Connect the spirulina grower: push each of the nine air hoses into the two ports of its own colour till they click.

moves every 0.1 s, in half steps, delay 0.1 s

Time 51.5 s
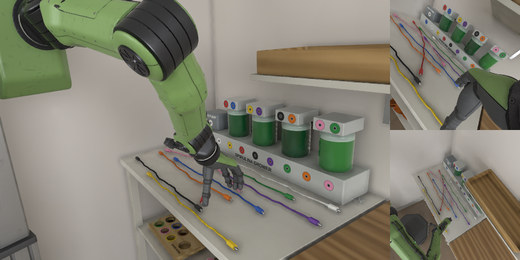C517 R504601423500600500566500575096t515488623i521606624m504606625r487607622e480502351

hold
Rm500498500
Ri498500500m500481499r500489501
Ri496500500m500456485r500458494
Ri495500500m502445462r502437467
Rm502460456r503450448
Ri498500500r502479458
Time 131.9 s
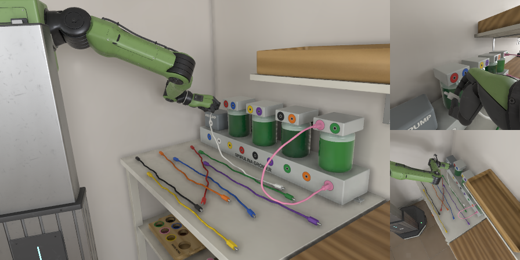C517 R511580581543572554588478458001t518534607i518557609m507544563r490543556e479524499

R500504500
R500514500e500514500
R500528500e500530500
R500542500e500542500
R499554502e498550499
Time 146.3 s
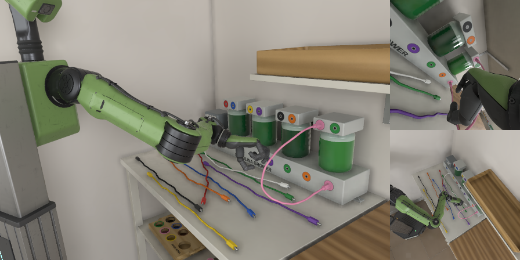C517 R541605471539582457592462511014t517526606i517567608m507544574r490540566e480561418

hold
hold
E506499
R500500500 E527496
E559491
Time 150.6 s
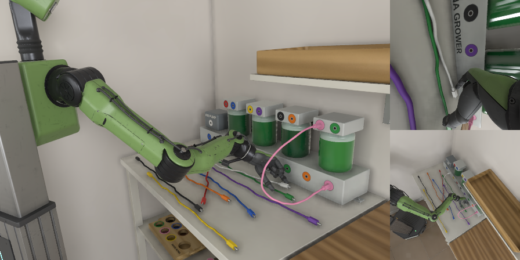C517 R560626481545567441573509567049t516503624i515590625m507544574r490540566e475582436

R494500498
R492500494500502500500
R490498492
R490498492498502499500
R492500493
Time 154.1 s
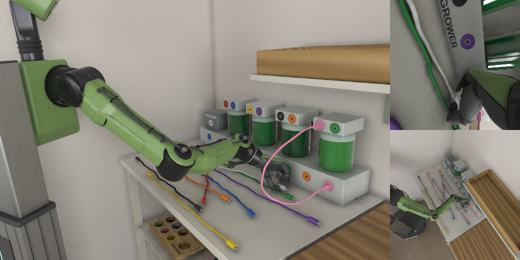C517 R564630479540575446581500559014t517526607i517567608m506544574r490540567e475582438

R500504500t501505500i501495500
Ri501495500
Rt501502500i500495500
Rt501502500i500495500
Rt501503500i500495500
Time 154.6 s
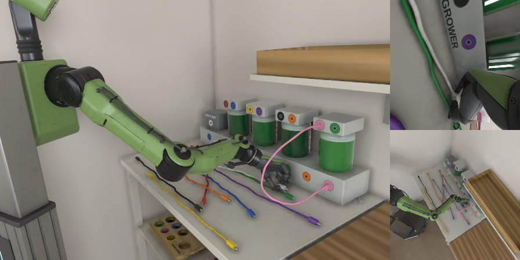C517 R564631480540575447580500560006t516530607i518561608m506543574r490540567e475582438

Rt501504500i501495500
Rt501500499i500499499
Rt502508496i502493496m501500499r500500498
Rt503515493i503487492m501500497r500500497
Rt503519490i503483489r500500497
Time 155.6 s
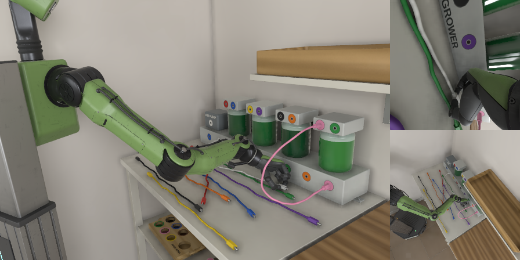C517 R564631480540575447580500560002t517533607i519557608m507544568r490540561e475582438

R500488500498502499500t504525483i505477483m500500497r500501497
R499472502497502497500t504526482i505476482m500500497
R492454510495498496500t504525483i505477483r500501498
R478444517491496496500t502522486i504480486m500501497r500501498
R461440532488488497500t502517489i504484490r500501498
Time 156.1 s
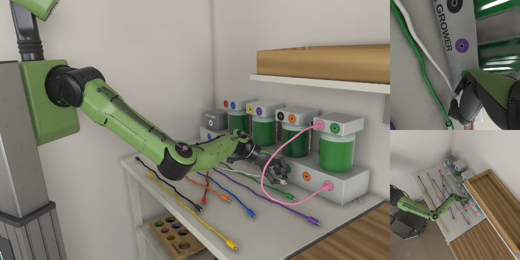C517 R563624481542572445580500560002t518533608i518557608m507544564r490542557e476581437

R447440545486482498500t501514492i503487493r500501498
R440440551485478500500t501515491i503486492m500501499r500501499
R440438556486476498500t502518489i504483489m500501500r500501500
R445436560488476497500t502520487i505481487
R449438561491476496500t502523485i505479485
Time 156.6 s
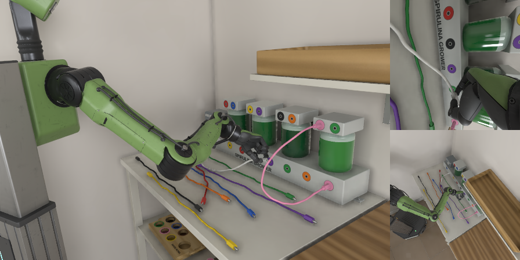C517 R549608493554564445567507574003t518533608i518557609m507545562r490543555e476581436

R446450562492474499500t502522485
R440464562493474501500t501518489i504483489m500500499
R433478563494472504500t501514492i503487492
R430490566493472506500
R427496572494470508500m500500501
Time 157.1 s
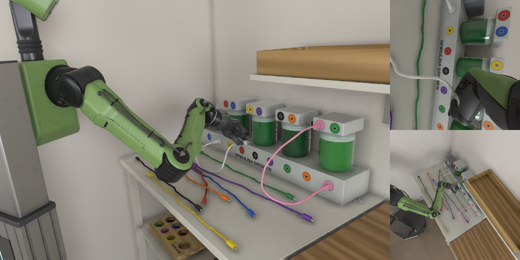C517 R534597510566561456547512587003t518533608i518557609m507545561r490543555e473586444

R430498575494468508500
R436498577493468508500
R442496582493468508500t501515491i503486491
R450496585493468506500t502518489i504483489
R455498589494466504500t502520487i504481487r500500501
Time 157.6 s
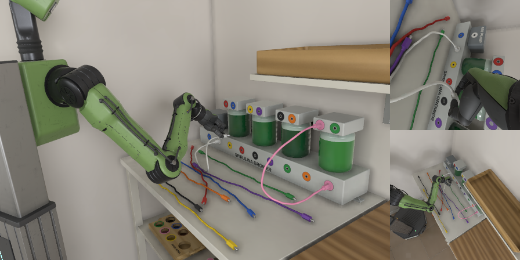C517 R517596531572564472519521596003t518533608i518557609m507546562r490543555e463596462

R458502593494466504500t503523485i505479485
R461502594492468503500t503525483i505477483
R466504594490468503500t504527480i506476480
R468504595490468503500
R471500596491468501500
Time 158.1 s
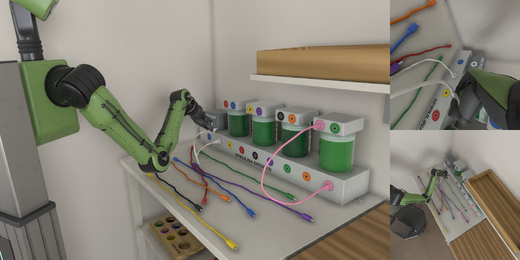C517 R507597556576565490489528595003t518533608i519557609m507546562r490543556e452598484

R475494598494470500500
R478494597494472500500
R478498597492472499500
R477510594489474500500
R474522589488476502500
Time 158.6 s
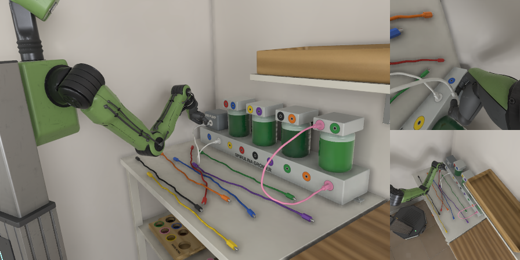C517 R502596583576564505464536586003t519533608i518557609m507546562r490544556e446590504

R476534581488478504500
R481538572488480504500
R496528552490488503500
R510514534496494500500
R517506522498498499500
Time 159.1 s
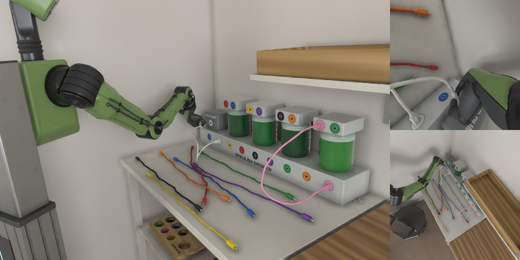C517 R499604601574567510450544575003t519533608i518557608m507546562r490544556e445578518

R517502516
R511500509t502525482i506477482
Rt501521486i505480486m500500499r500500499
Rt500517489i503484489m500500498r500501498
Rt500514492i503487492m500500499
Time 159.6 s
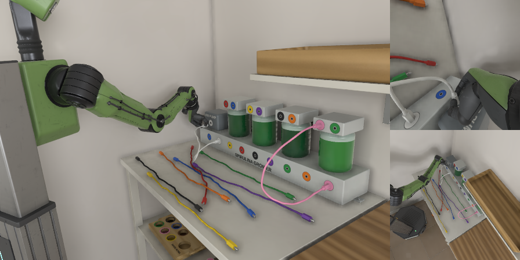C517 R502604604574567510450545574003t519533608i518557609m507546562r490544555e447572521

hold
Rm500500501r500499501
R500500500500500500500
hold
hold
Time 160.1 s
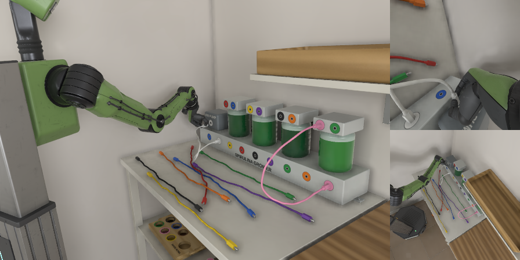C517 R502604604574567510450545574003t517533608i518557609m507546562r490543555e447572521

R506496507500508506500
R510492513498514510500
R510490513499510508500t501515491i503485491m500500501
R506496507498504504500t501514492i503487492
R505498504
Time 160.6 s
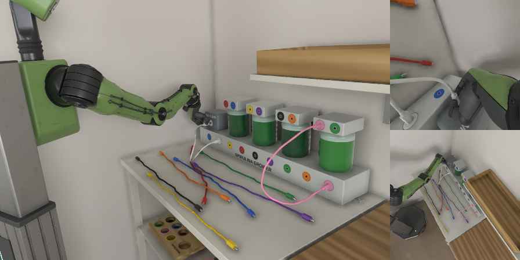C517 R503604605571571504453543577003t517533608i519557609m507546562r490543555e449566523

R507500505
R507500505
R507500505
R506500502500500500500t502515491i503485490
Rt502518490i504483489
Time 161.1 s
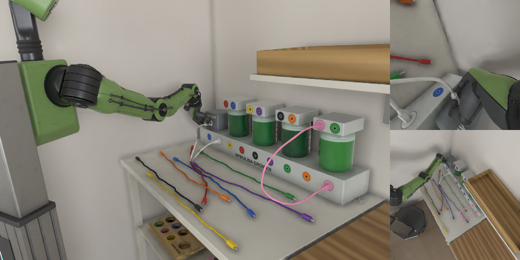C517 R505604606571570504453543577003t518533607i518557609m507546563r490543555e450562525

Rt502520488i504481487
Rt502523486i504479485
R504500502t503526482i505476481
R511500505t504527481i506475480
R517498507498500499500
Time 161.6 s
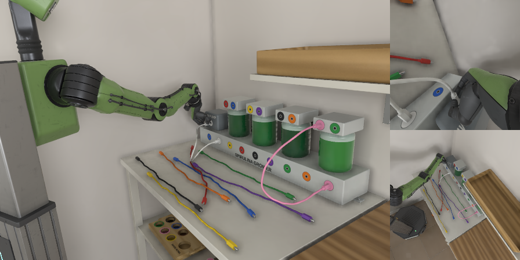C517 R505603606571570504453543577003t518533607i519557608m507546563r490543555e450562525

R519496508
R519496506
hold
R513498501500500500500
R505498498t500526482i506475479
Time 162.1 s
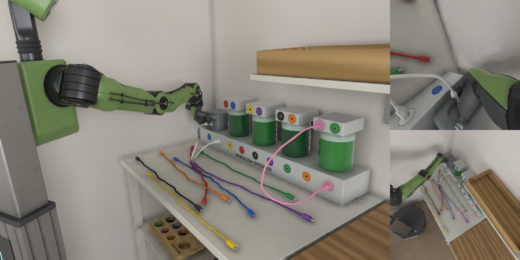C517 R506603607571570503453544576003t521534607i518558609m507546563r490543555e451557526

R500500496
R500500496
R499500497
hold
Rt502524484i506475480
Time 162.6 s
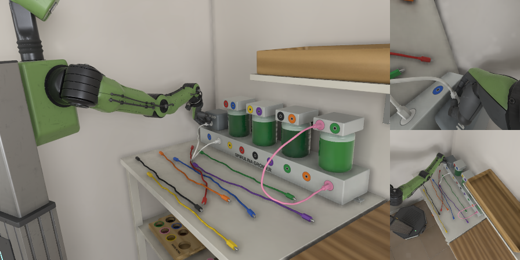C517 R506603607571570503453544576003t518534607i519558609m507546563r490543555e451559526

Rt502520488i505479484m500500499r500501499
Rt501517490i504481486
R502498501t501520488i505479483
Rt502522486i506477481r500500501
Rt501514493i503485491
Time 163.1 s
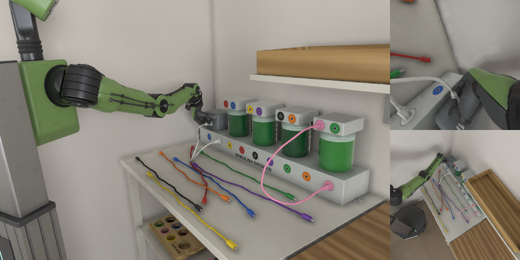C517 R506603607571570503453544576003t518533607i518557609m507546562r490544555e451559526

Rt500501499i500498499r500500499
Rt500499500i500501500r500500499
Rt500497500i500503500
Rt500496500i500504500
Rt499494501i499507499m500499503r500499502
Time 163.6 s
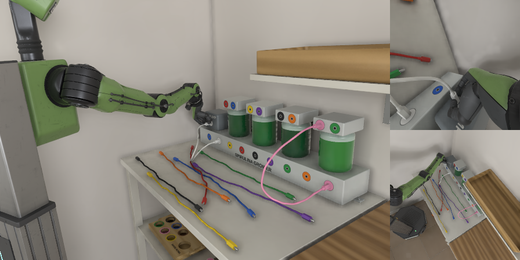C517 R506603607571570503453544576006t518531607i518560609m507546562r490544554e451559526

Rt499498500i499505499m500499506r500497506
Rt499501499i499502499r500497507
R493502497499500502500i500500499m500500506r500497507
R482504491i500499499m500500506r500500502
R476506486501500503500r500500504
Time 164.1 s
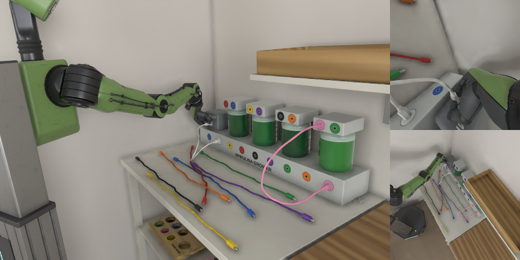C517 R505603607571571503452544576010t517529606i517565608m507544569r490540563e451559526

R476504484m500499504
R484502487m500500502
R492502493m499500501
hold
hold
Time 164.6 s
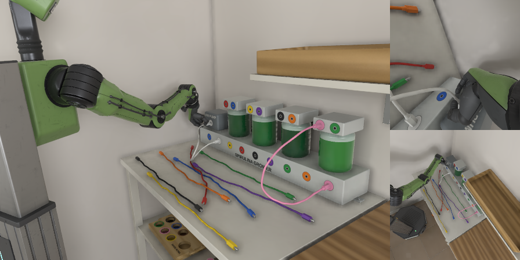C517 R501604603570571504452543576009t517530606i518564608m506544574r490540566e448568523

hold
R500498500
hold
R500498500
R500498500
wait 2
R502498501t500503500i500497500
R503498499503500499500t500505500i500495500
R503500499
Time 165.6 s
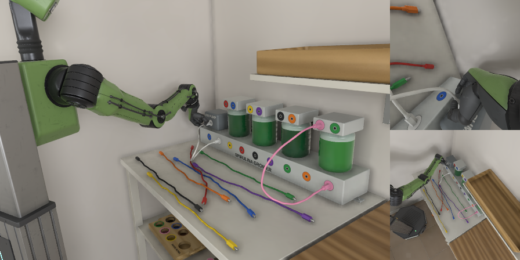C517 R501604604570571503452543576008t517530606i518564608m506544574r490540566e448568523

R502502501i500495500
Ri501495500
Rt500501500i501495500
R502500501t500497500i501495500
R504500502500500500500i500495500
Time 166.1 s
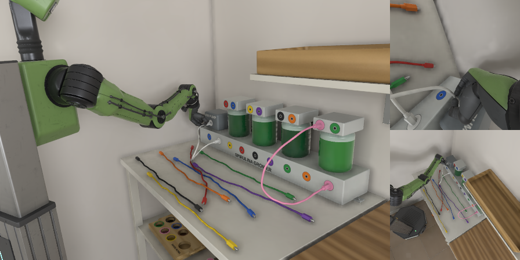C517 R502604604570571504452543577001t517535606i519557608m506544574r490540566e448569522

R508498506i500495499
R513496510t500502500i500498499
R518496509t501506498i501497497m500500498r500500498
R522494509501500498500t500509497i501495497m501500497r500500497
R528496511t500508497i501493497
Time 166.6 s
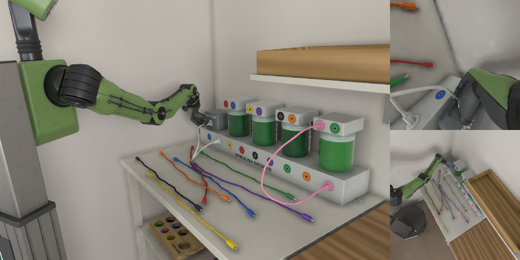C517 R502604605570571503453543577000t518534606i519553607m506544573r490540565e449565524

R530496512501500498500m500500497r500500497
R529494510501502498500m500500497r500500497
Ri501492497m500500497
Rm500500497r500501497
hold
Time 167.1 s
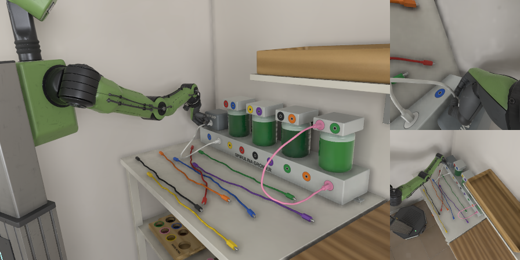C517 R504604605571571503452545576000t519535605i519554607m507544568r490540560e450562525

Rm500500497r500501497
hold
Rm500500497r500501498
hold
hold
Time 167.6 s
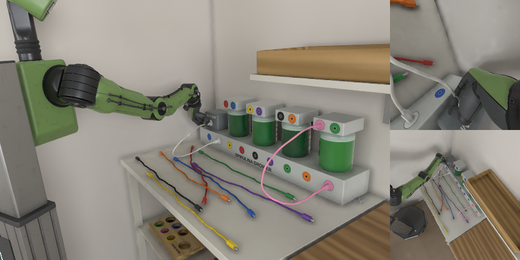C517 R504604605571571503452545576000t519535605i519555607m507544564r490542557e450562525

Rm500501499r500501499
R523494507
R513494505503502499500
R502494501504502502500
R496496498
R494498498
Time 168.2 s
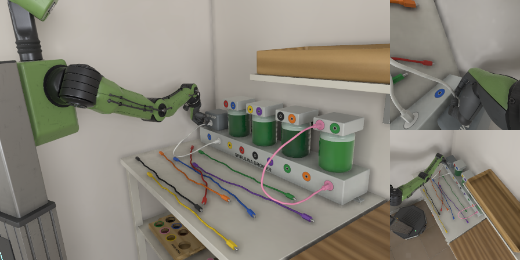C517 R503604605570571503452544576000t518535606i519555608m507545563r490543555e449564524

R495498496502500501500t501507497i502491496
R494498498t501508496i502491495
R498500499
R500500500500500500500t501508496
Rt500504498i500496497m500500503r500499503
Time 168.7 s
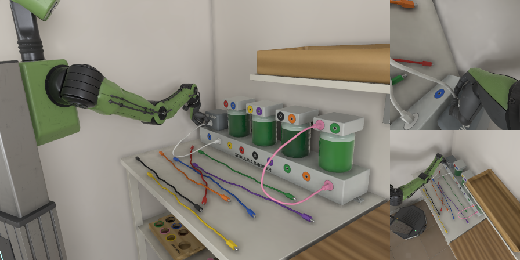C517 R503604605570571504453543577000t518535606i520553608m507545563r490543555e449565524

Rt500497501i499505499m500499506r500497506
R500500500t500492501i498513499m500499510r500498506
Rt500491502i498514500m500499508r500499506
Rt500494500i498509500m500500505r500500506
Rt500498499
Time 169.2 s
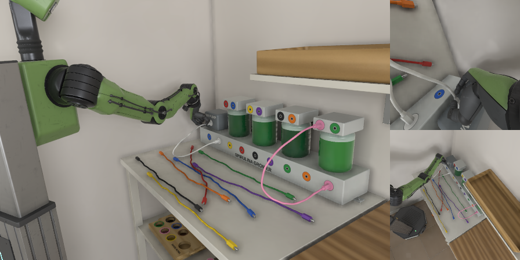C517 R503604605570571504453543577011t518528607i518564608m507543572r490541562e449565524

Rt500500499r500500502
R498496499
R491488501
R482478501501500503500
R472472499501500503500
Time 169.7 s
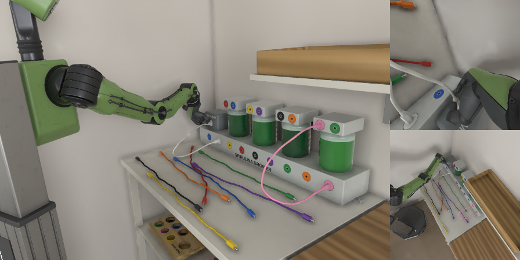C517 R502603605570571504452543577014t518526607i517567607m507544574r490540566e449565524

R463474496502502505500
R450482480504508510500
R442490461507514516500
R454488449507520514500
R478480443511524511500
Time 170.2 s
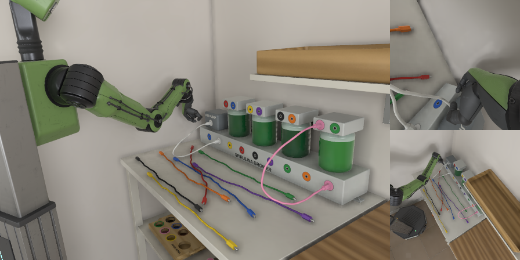C517 R491597601565576503454536581014t518526607i517567607m507544574r490540566e443574521

R508472432512530507500
R531468420513536505500
R547478411510538502500
R553496407506538500500
R553514403502536501500
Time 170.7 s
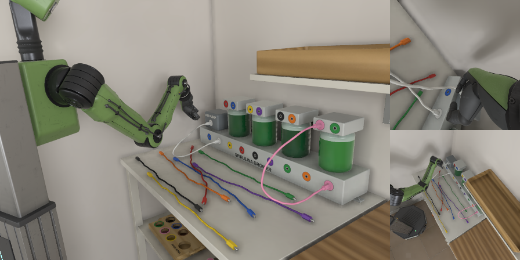C517 R493591582560580495476524594014t518526607i517567607m507544574r490540566e445585511

R552526398500536500500
R551532396499536497500
R550534395497534497500
R548534394495534496500
R546534393496534494500
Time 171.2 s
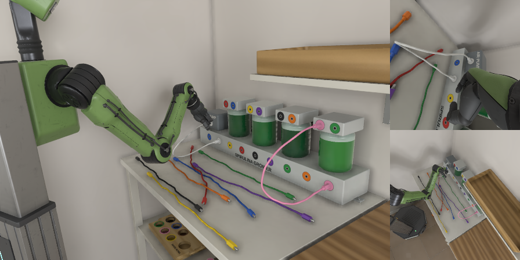C517 R506597555556580476508523597014t518526607i517567607m507544574r490540566e454594491

R546532393497534492500
R548528394497534490500
R553524396498534488500
R557520398501534487500
R561518399502534484500
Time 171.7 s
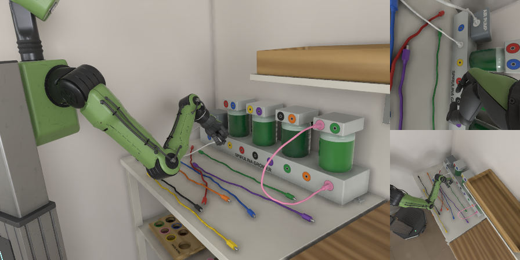C517 R518605526551575458539523589014t518526607i517567607m507544574r490540566e463596466

R564518401502532484500
R564522401504532484500
R562526402504530484500
R558532401506528485500
R554536399505526487500
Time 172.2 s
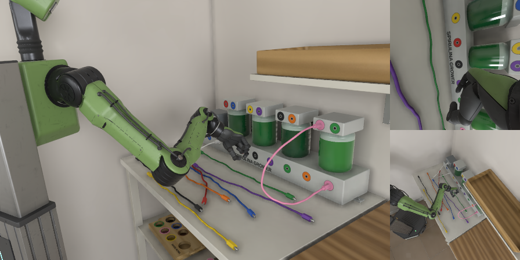C517 R535611500547570446566513574014t518526607i517567607m507544574r490540566e471587441

R549540397505526489500
R542540396504524491500
R536534400505522489500
R534526406505518489500
R531516424504514491500
